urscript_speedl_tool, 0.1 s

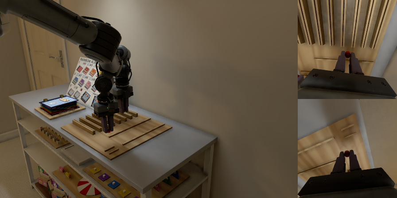R -184 473 935, 0 100 0, -83 0 -56, 17. L -135 470 1140, 0 100 0, 77 0 63, 17. Base. Camera 555, 0 34 94, 100 1 0

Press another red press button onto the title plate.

speedl(in_tool([0.124, -0.065, -0.073, 0.00, -0.01, 0.39]), a=5) # right
rq_move(221) # right
speedl(in_tool([0.034, -0.126, -0.096, -0.04, -0.01, 0.56]), a=5) # left
rq_move(222) # left
set_base([0.000, 0.000, 0.00])
